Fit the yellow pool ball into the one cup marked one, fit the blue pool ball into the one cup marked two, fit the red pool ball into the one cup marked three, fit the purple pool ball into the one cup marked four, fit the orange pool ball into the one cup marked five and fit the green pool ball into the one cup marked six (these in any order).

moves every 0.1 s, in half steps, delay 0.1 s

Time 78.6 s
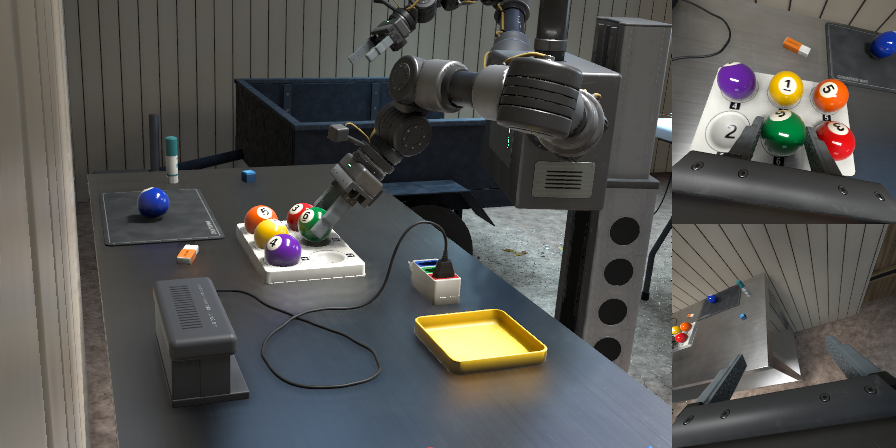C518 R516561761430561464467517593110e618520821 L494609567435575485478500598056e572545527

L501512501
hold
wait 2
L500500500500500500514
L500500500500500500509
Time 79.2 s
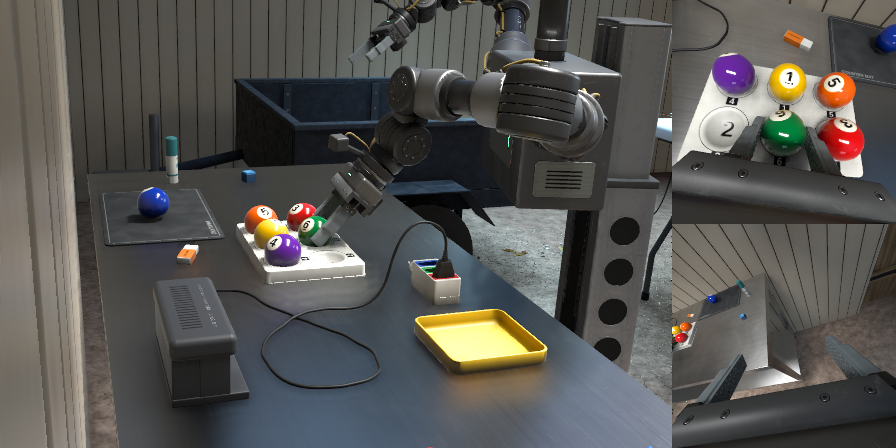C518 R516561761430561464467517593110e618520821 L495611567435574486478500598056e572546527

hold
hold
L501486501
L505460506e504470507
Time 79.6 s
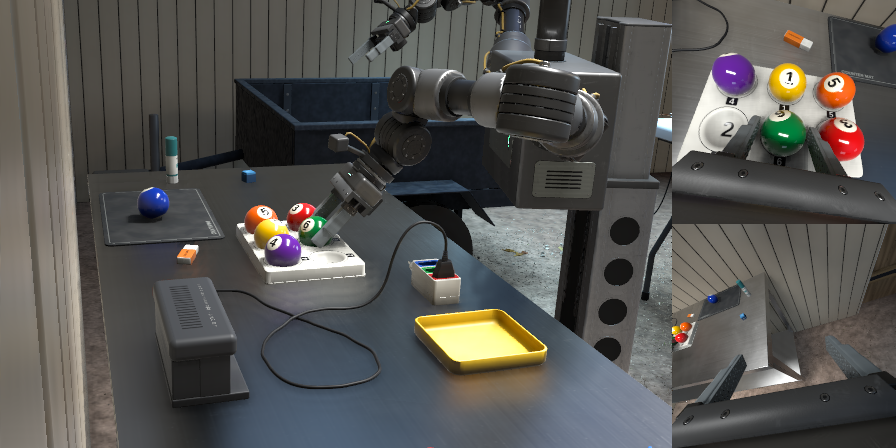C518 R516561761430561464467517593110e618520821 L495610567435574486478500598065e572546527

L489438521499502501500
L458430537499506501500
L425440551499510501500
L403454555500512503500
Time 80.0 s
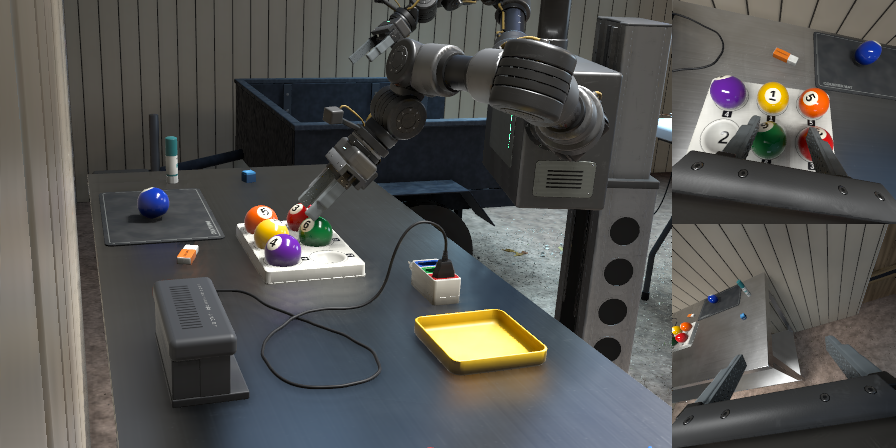C518 R516561761429561464467517593110e618520821 L490599572434574487481500598065e569539530

L396468556500512503500e436472551
L392476554501514504500e434478556
L390482556498514504500e433486557
L389488554500512506500
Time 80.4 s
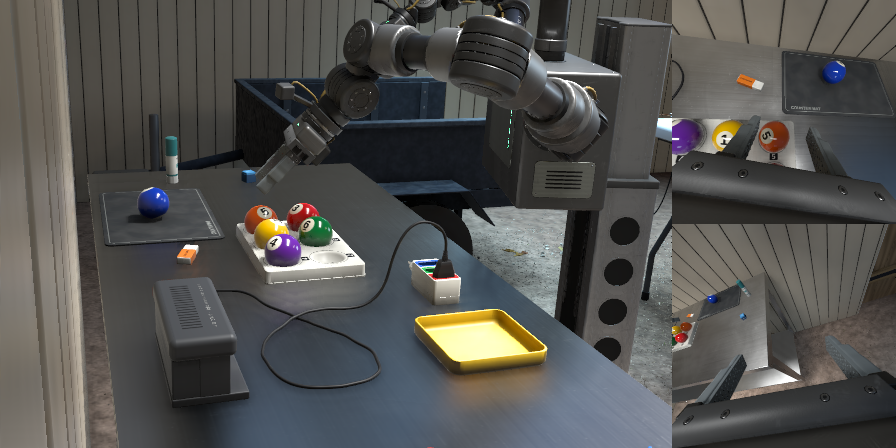C518 R516561761429561464467517593110e618520821 L467592584432573493490500600065e553532544

L388496553501512504500
L389500551501512504500
L389504551498512504500
L389510551498512504500
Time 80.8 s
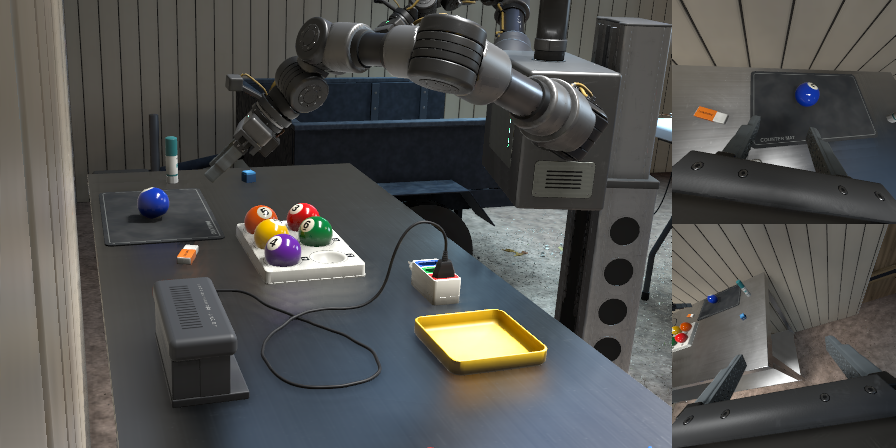C518 R516561761430561464467517593110e618520821 L447592594430572498497500600065e543534553

L398516546500512506500e441522569
L415520535500510506500
L440518523
L467514512500504503500
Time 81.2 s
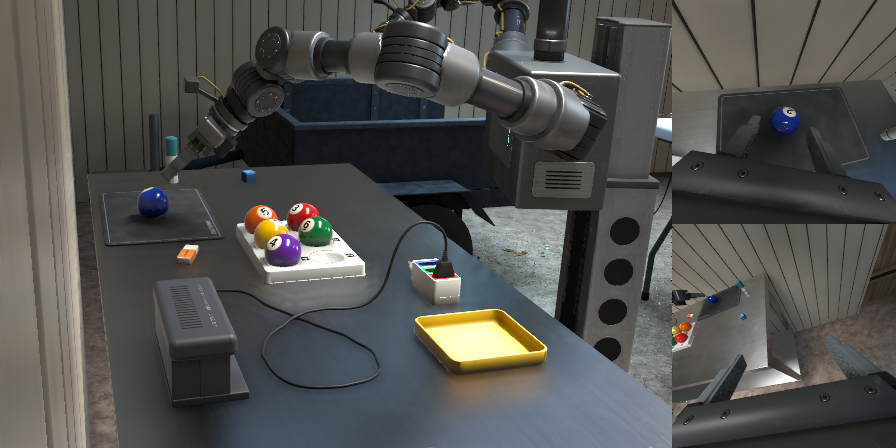C518 R516562761430561464467517593110e618520821 L428595602429570503505500600065e531537567

L484508504
hold
hold
hold
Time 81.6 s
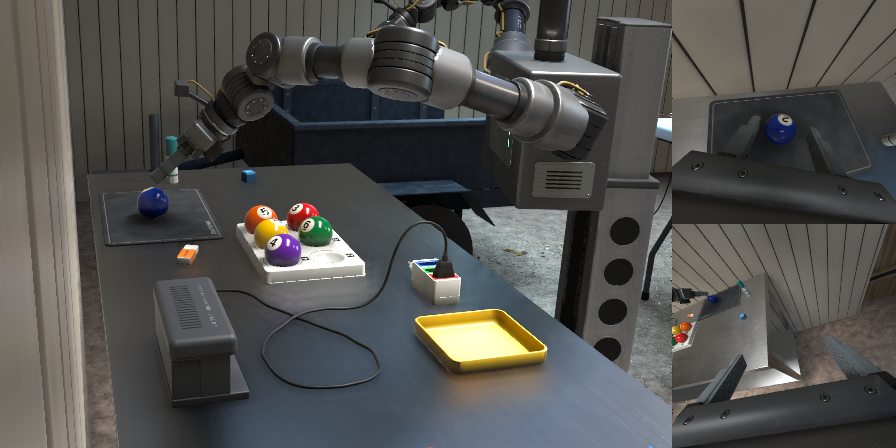C518 R516561761430561464467517593110e618520821 L425596603428569504506500600065e528540570

L492528500500500500511
L483554499
L476570501
L476562501
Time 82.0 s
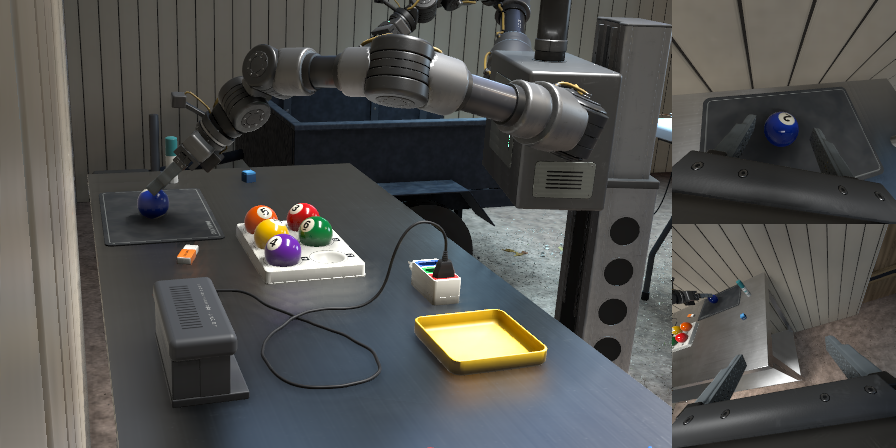C518 R516561761430561464467517593110e618520821 L422605604428570504506500600076e526545571

L484544501
L493524501
L497508500
hold
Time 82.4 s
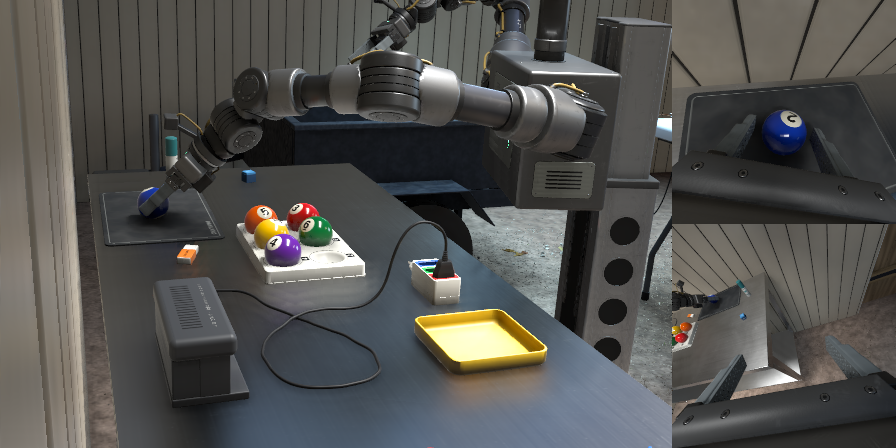C518 R516561761430561464467517593110e618520821 L420611604428570504506500600076e524549573

hold
L500500500
hold
L500500500500500500460
L500500500500500500460
L500500500500500500460
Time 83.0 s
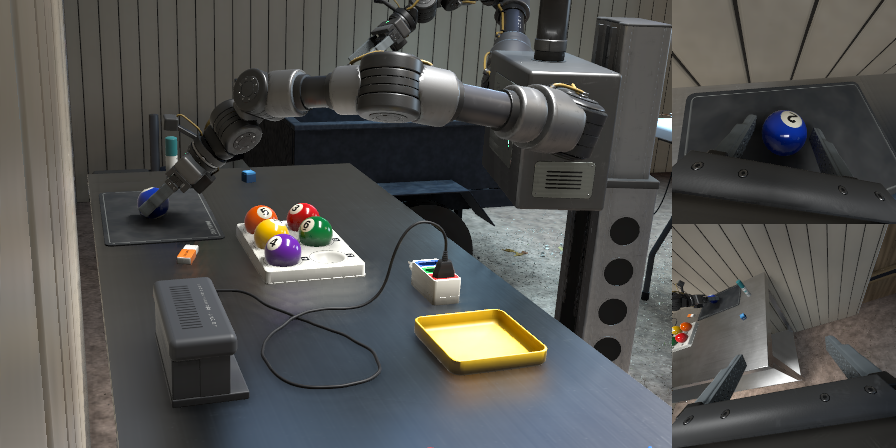C518 R516561761430561464467517593110e618520821 L420611604428569504506500600068e524549573

L500500500500500500460
L500500500500500500490
L500500500500500500490
L507488496500500500490
L517466489500498500500
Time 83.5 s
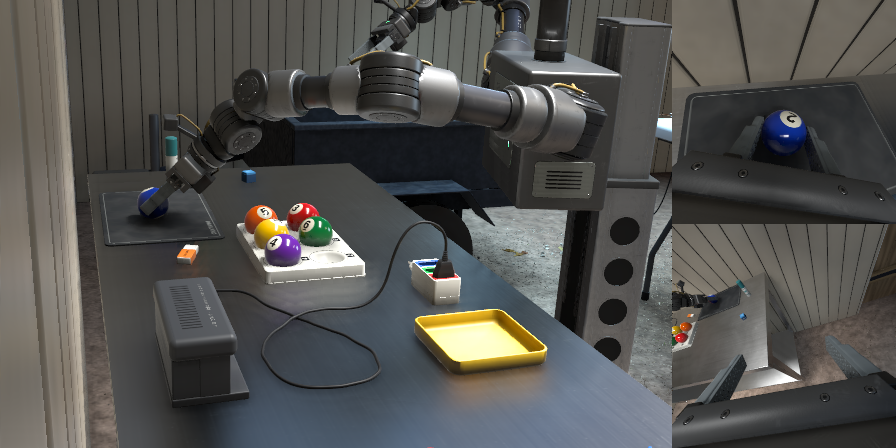C518 R516561761430561464467517593110e618520821 L420611604428570504506500600056e524550573

L535444476500494500500
L555436462501490499500
L574438450500486497500e550446445
L583448442500486497500
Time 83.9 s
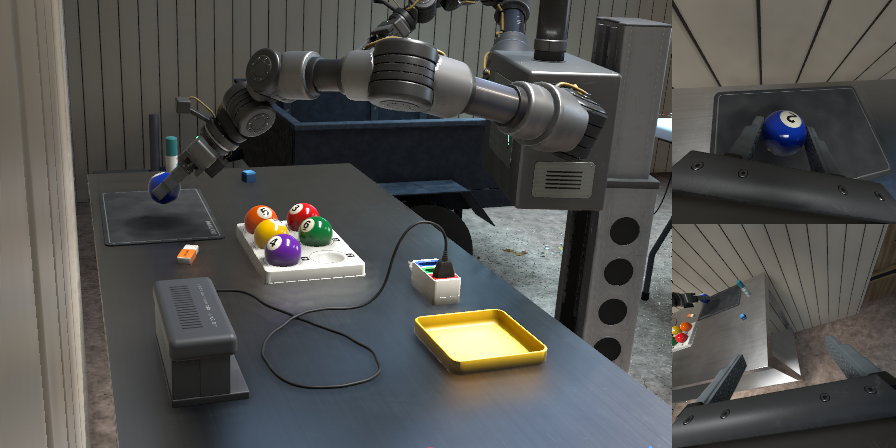C518 R516562761430561464467517593110e618520821 L428601598428570501501500600056e529544567

L588460439500486497500
L591472437502486496500
L591478437502486496500
L593482435500486497500
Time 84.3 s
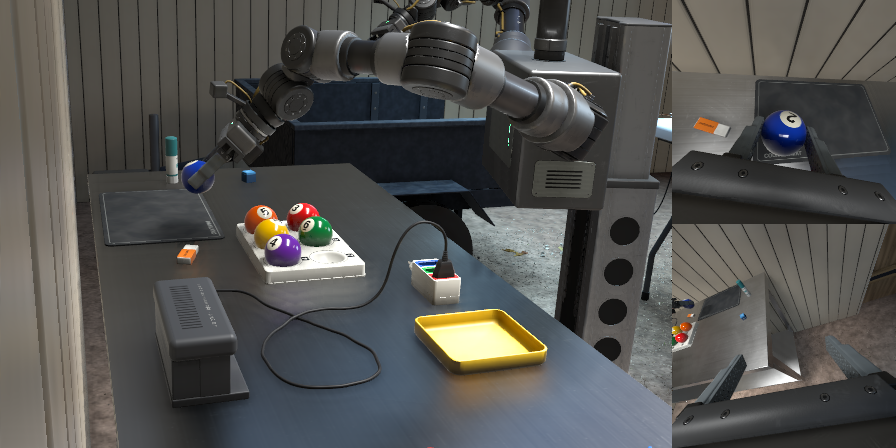C518 R516562761430561464467517593110e618520821 L445594586430571494492500600056e540536554

L594486437500486497500e567488443
L594490437500486497500e568492447
L594494437502484496500e570498449
L593498435502484496500e570506449
